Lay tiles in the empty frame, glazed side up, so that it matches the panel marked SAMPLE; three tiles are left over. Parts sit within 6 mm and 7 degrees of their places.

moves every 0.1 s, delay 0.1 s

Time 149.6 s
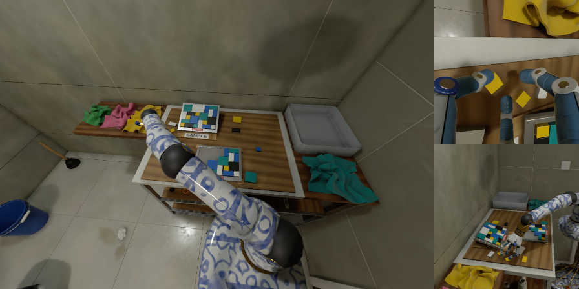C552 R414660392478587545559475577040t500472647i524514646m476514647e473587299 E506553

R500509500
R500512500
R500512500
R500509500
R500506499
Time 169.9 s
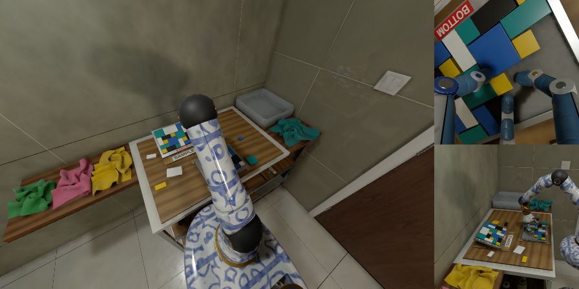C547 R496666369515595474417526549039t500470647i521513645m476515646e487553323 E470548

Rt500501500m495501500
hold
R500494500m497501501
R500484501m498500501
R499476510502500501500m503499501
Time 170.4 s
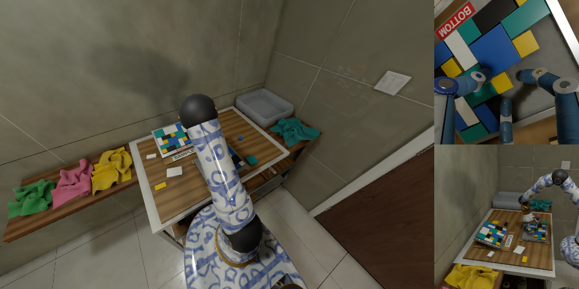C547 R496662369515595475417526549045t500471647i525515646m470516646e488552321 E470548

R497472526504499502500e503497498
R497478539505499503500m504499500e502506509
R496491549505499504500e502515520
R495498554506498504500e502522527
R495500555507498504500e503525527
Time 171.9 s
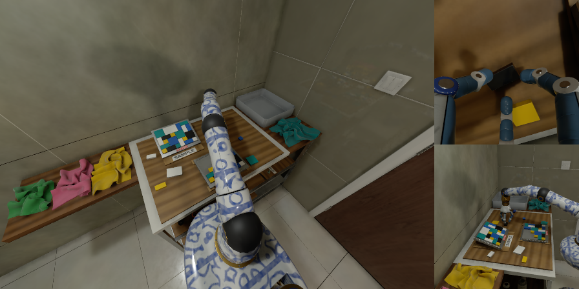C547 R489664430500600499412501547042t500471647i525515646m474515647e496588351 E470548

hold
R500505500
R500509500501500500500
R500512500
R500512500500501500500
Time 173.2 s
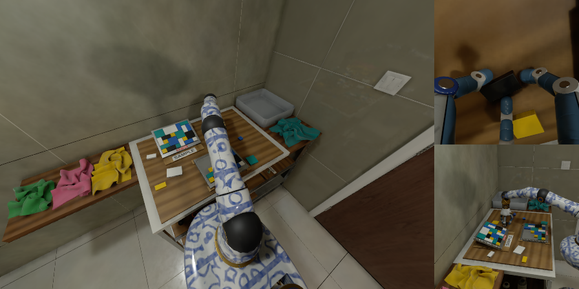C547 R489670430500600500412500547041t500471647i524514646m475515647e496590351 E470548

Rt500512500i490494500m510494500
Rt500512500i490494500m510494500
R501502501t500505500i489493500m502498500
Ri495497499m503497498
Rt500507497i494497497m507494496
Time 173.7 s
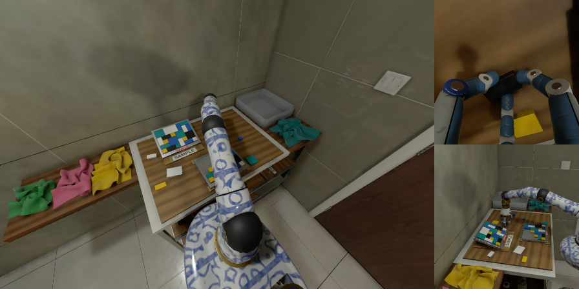C547 R488670430500600500412500547029t500479648i520511648m480513648e496590351 E470548

Rt500509496i492496495m511493495
R502501500m510493496
R501493500m509493496
R500483498t500507497m508492496
R499473487498500499500t500506497i494497497m507492496
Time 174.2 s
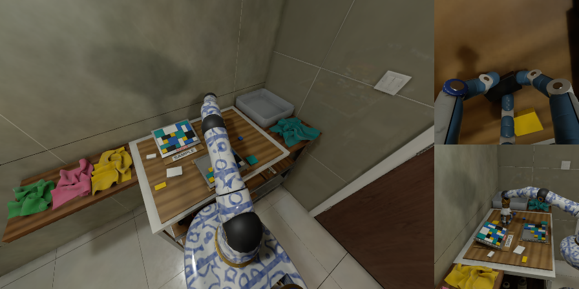C547 R489666430500600500412500547028t500480648i519511647m481513647e496587350 E470548

R499471474496500498500i495497498m506493497
R499480462495500497500m507494497
R498492454495500497500i494497498m508494496e484462473
R497498450495500497500t500508497i494496497m509493496
R497499450494500497500i493496497
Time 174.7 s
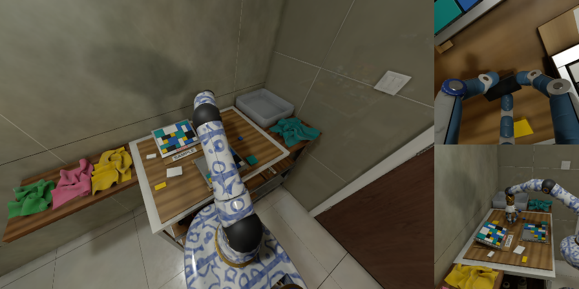C547 R488658409504600493412507547028t500480647i519511647m480512647e490567337 E470548

R498500450494501496500
R498500450494501496500
R497500450494500497500
R497501450494500497500
R498503451494500497500
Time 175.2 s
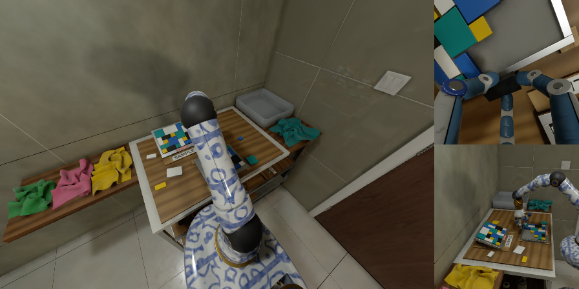C547 R487659381510598484413517546028t500480647i519511647m480512647e487553323 E470548

R498505453494500497500
R498506461495501497500
R498506471496501498500
R499503485
hold
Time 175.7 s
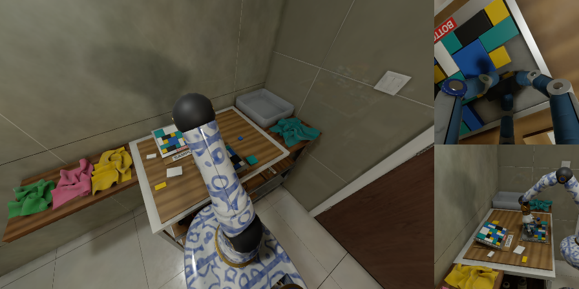C547 R486661363514596477414523546028t500480647i519511647m480512647e486549316 E470548

hold
R500500500
R500501500
R500503499499498499500
R500506499498497498500i494496498
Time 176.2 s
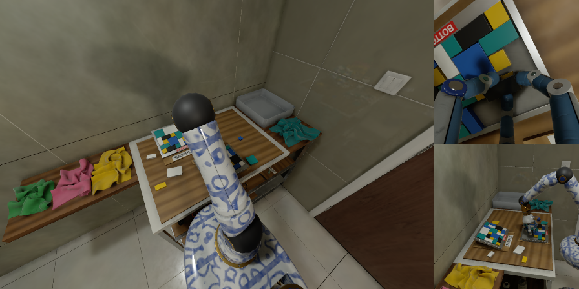C547 R486662362515596476414524544028t500480647i519511647m480512647e486549316 E470548

R500507499499498498500
R501506500500499499500
R501505500500499500500
R500504500
R500503499
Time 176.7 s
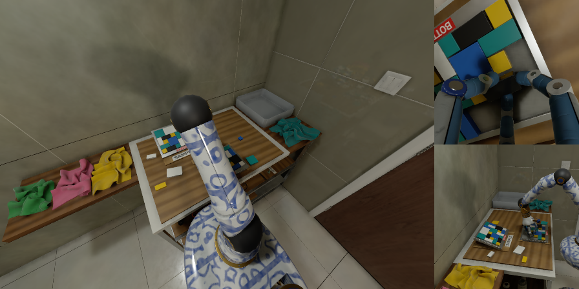C547 R487665362517596476413526542028t500480647i519511647m480512647e484551317 E470548

hold
hold
Rt500506498i496497498m507494497
Rt500502499i499499499m502498499
Rt500499500i501500500m499500500
Rt500499500i501501500m499501500
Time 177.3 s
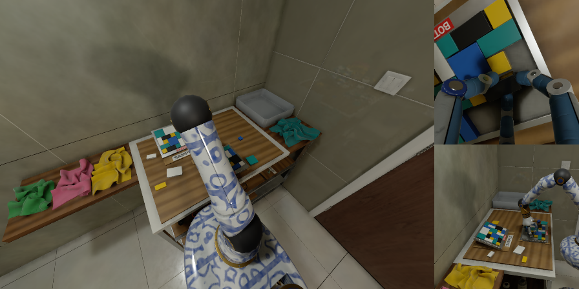C547 R487665362517596476413526542029t500479647i520511647m480512647e484551317 E470548

Rt500498500i501501500m498501500
Rt500498500i502502500m497502500
Rt500494499i505503500m494503500
Rt500493499m492504500
Rt500495499
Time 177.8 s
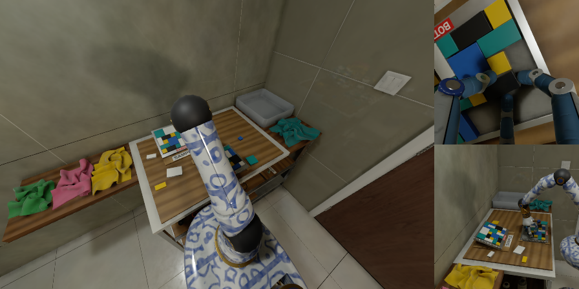C547 R487665362517596476413526542037t500474647i523514647m478514647e484551317 E470548

Rm493503500
hold
hold
R500499500
R500490500
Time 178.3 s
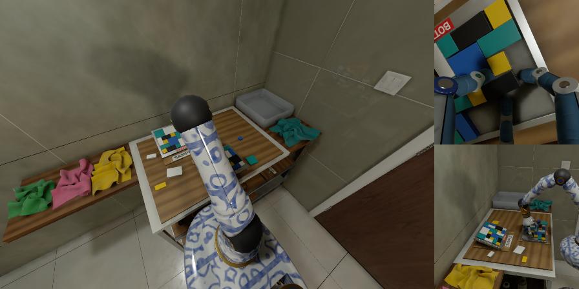C547 R487665362517596476413526542045t500471647i525515647m472516646e484551317 E470548

R497480500e501492489
R484473503502502500500m503498500
R469473506504504501500m504498500
R458484508504504502500m504498500
R452495509504504502500
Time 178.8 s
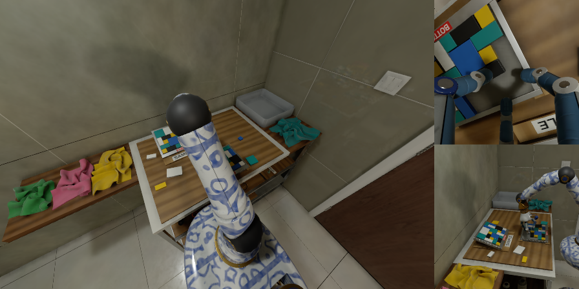C547 R474654364514597480415522547044t500471647i526515647m473515646e482548312 E470548

R448500510504505502500
R448500510504505502500
R448500510505504503500
R448500510505504503500
R448500510505505503500
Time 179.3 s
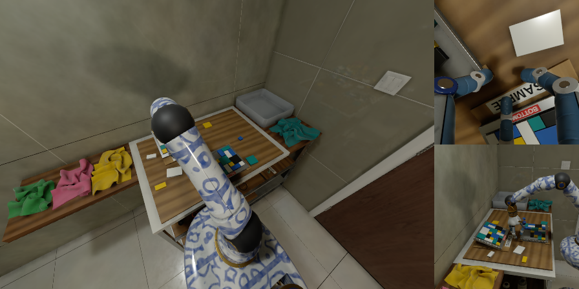C547 R446653370510599487418516556043t500471647i526515647m474515646e472556313 E470548

R447501510505505503500
R448501510505505503500
R447500510504504503500
R448500511504504504500
R449502511505505504500
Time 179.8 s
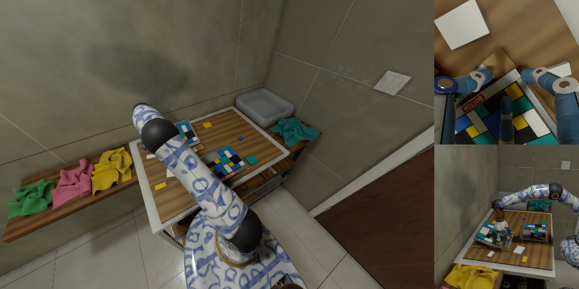C547 R416653375505600493423508563043t500471647i526515647m474515646e460570317 E470548

R451508509505505503500
R455516508504504503500
R471523507504503503500
R487525504503502503500
R496516501
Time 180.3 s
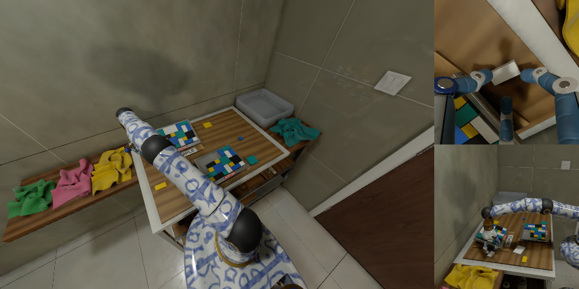C547 R397662379501600500428501569043t500471647i526515647m474515646e453588321 E470548

hold
hold
hold
R501505501500501500500
R501509501
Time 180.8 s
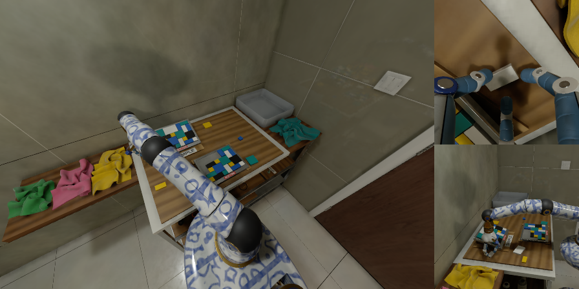C547 R397665379500600500428500570043t500471647i526515647m474515646e452588321 E470548

R501511500
R501512499
R501510500
R500507500
R500503500
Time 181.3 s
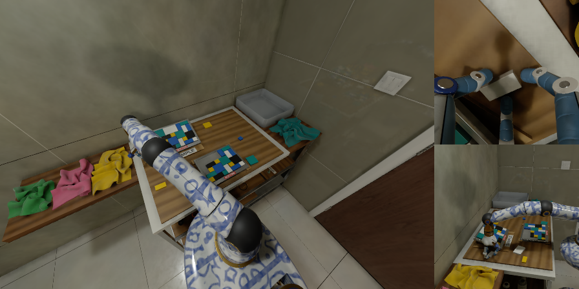C547 R397670379500600500428500570043t500471647i525515647m474515646e452590321 E470548

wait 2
Rt500505500i495497500m505497500
Rt500511500i490494500m509495500
Rt500512500i490494500m510494500
Rt500512500i488493499m510494500
Rt500501499i490494499m502499499
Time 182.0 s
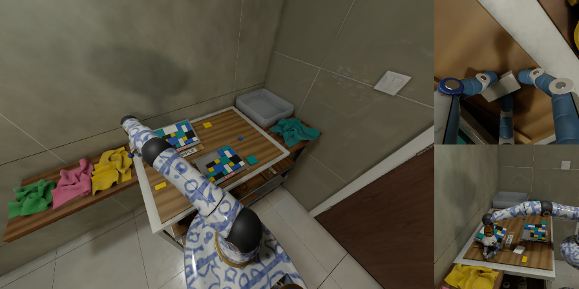C547 R397670379500600500428500570029t500479647i520512648m480512647e452590321 E470548

Rt500504497i495497497m506496496
Rt500506496i493495495m508493495
Ri494496496
R502496501500501500500
R501486500m507494497e499494495
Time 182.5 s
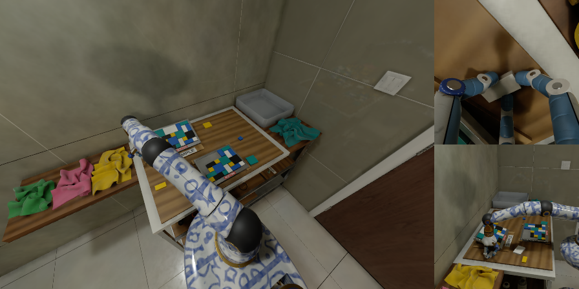C547 R397670379500600500428500570028t500479647i519511647m481512647e452589321 E470548

R503474499501505500500t500506498i495498498m506495497
R509466497501512499500t500505498i496499498m505495497
R519469495501516498500
R531480491501517498500i496498498m506494497
R539490489501517498500t500506498i495497498
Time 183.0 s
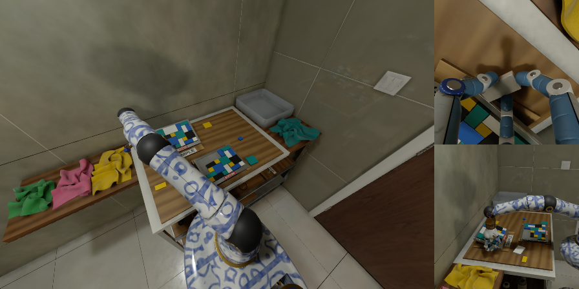C547 R404656377501600502443499582028t500479647i518511646m480512647e455575314 E470548

R542496488501518498500m507493497
R541499488501518498500t500507498i495496498m508493497
R542499488502517498500
R542499488502517498500
R542500488501518498500i495497498
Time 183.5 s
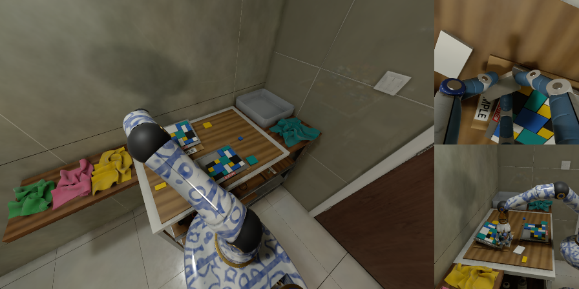C547 R427655371504600504473497596028t500479647i518511646m480511647e462558303 E470548

R542500488501518498500
R541499488502517499500
R542499488502517499500
R542500488502518498500
R541501489502517498500
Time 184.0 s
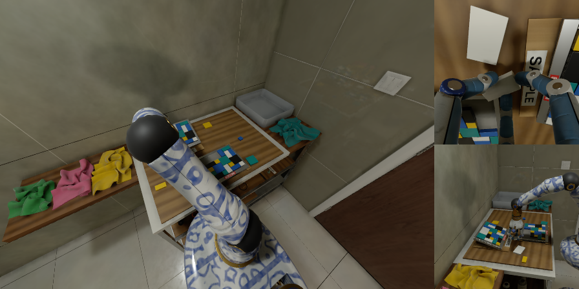C547 R450655364507600505507494600028t500479647i518511646m480511647e471548296 E470548

R541502489502517498500e510490488
R541505488502518499500t500507497i496497499e508492490
R541509488502518499500
R537511490502515499500
R530511492502512499500
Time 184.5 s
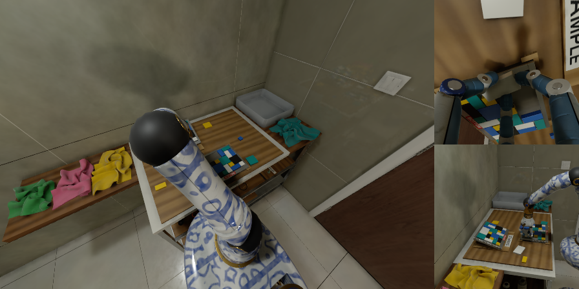C547 R473658358510599507539490591028t500479647i518511647m480511647e476543292 E470548

R519508494501508499500
R508504498t500506498i497498499m506494497
Rt500505498i498498499
R500499500500500499500
hold
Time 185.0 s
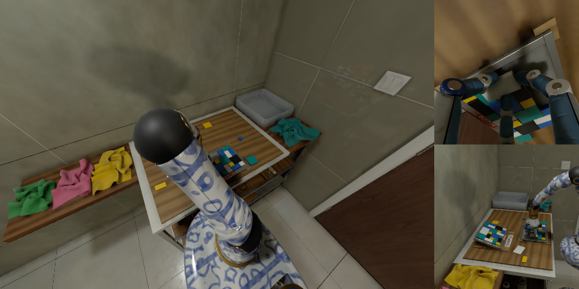C547 R480661356512599507548488587028t500479647i519511647m480511647e476543292 E470548

hold
R501504500
R502507500499500499500
R501507500
R501507500
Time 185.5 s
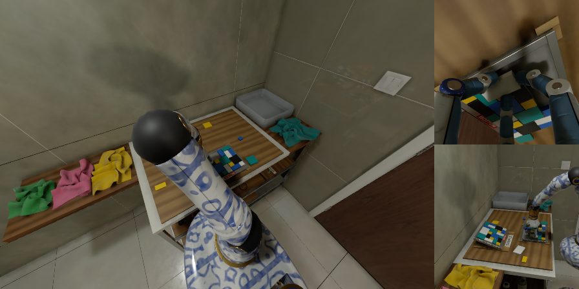C547 R480663356513599506547488587028t500479647i519511647m480511647e475545294 E470548

R501506500500499500500
R500504500
R500501500500500500500
R500500500
hold
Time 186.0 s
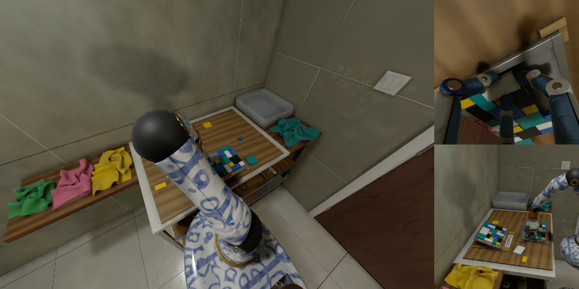C547 R480665356513599506547488588028t500479647i519511647m480511647e474545295 E470548

hold
Rt500504498i498499499m505496497
Rt500501499i499500499m502498499
Rt500499500i501500500m499500500
Rt500499500i501501500m499501500
Rt500498500i502501500m498501500
Rt500498500i503502500m498501500
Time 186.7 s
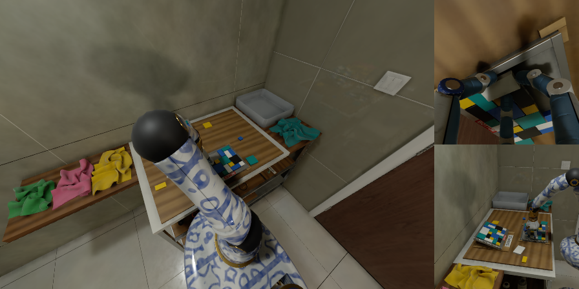C547 R480665356513599506547488588032t500477647i520511647m479512647e474545295 E470548

Rt500494500i505503500m495502500
Rt500490500i509505500m491505500
Rt500486500i512507500m488507500
Rt500483500i515509500m486509500
hold
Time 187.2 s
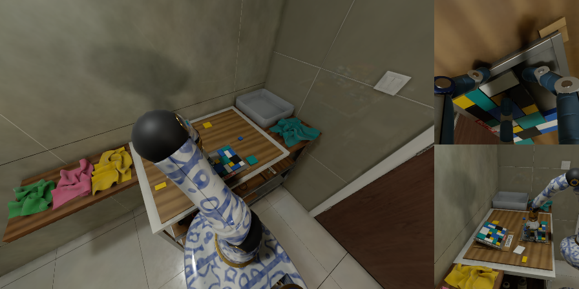C547 R480665356513599506547488588059t500462647i532518647m467519647e474545295 E470548

Rt500493499
Rm497501499
hold
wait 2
R500498500
R500491500
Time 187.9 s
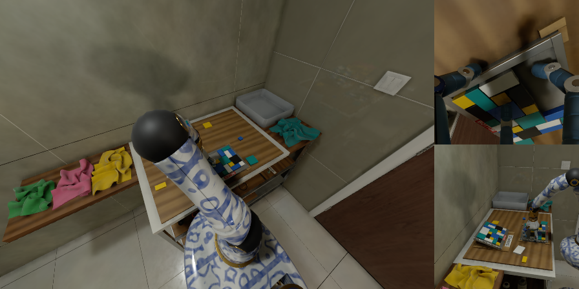C547 R480665356513599506547488588074t500455646i539523647m461522646e474545295 E470548

R498483500
R489476499499498501500
R478473498498495503500
R467481498497494503500
R458493498497494503500
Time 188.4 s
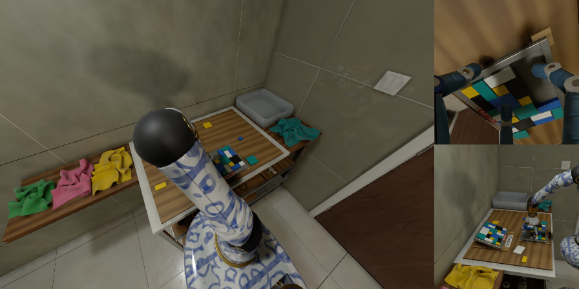C547 R473654356510599505543491590074t500455646i539523647m461522646e478542290 E470548

R453501497497493504500
R454506497498493504500
R459514497498494504500
R463521497498494505500e481515507
R472522498499495504500
